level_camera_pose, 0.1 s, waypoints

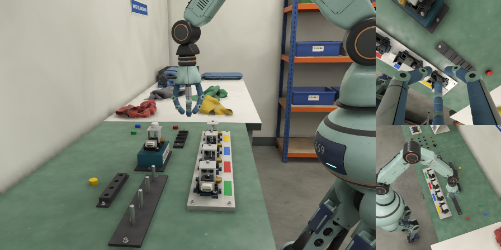R -2 243 1046, 1 100 -1, -4 1 100, 30, tips 0 -23 147, 20 11 146, -20 12 146. Base. Camera 364, 0 27 96, 100 2 0
R500561511501600499496501600030t500500500i500500500m500500500 B500500500

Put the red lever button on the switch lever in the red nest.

R492565538501600500476500597030
